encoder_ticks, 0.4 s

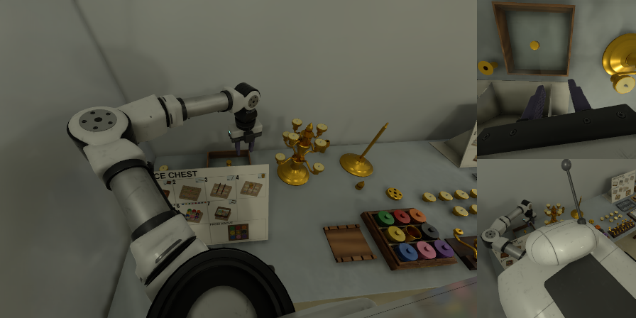R joints -35 105 96 103 76 81 106, 718 -139 207, -1 0 -100, 14 -99 0, 42. Torso joints 687. Base. Head -12 48. Camera 247 -16 697, 65 -14 -74, -21 -98 0
1645,3243,3137,3225,2914,2974,3255,42,687,0,0,2048,1912,2595

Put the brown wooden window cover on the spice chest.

1638,3180,3195,3109,2968,2947,3377,42,687,0,0,2048,1913,2595
